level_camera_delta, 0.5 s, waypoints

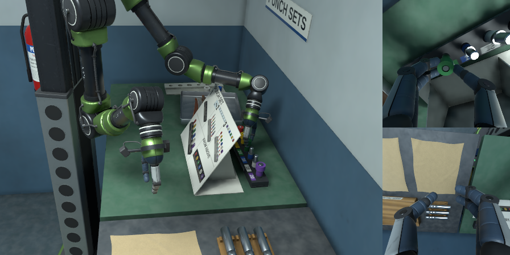R -78 700 841, 0 100 0, -29 0 96, 34, tips 0 -26 146, 12 25 147, -12 25 147. L 277 887 1366, 0 100 1, -38 0 -92, 23, tips 0 21 145, 12 -20 147, -12 -19 146. Base. Camera 1798, 2 52 85, 100 -4 0

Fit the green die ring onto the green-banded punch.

R500500500500500500501t500500500i500500500m500500500 L500508500500500500485t500490497i500509497m500508498 B500500500
